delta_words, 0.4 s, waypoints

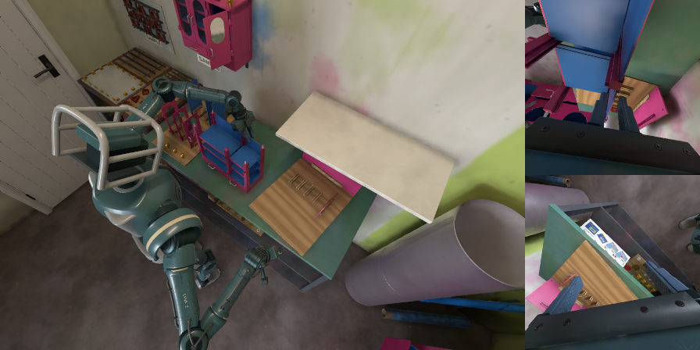R 70 1065 236, 32 91 26, -88 39 -27, 110. L -31 939 768, 34 90 -28, 64 0 77, 20. Base. Camera 1234, 3 86 51, 100 -3 0

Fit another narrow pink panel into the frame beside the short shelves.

R right 0 L left 65 up 42 away 41 tipnear 1 ccw 10 tipleft 3 open 10 B500500500
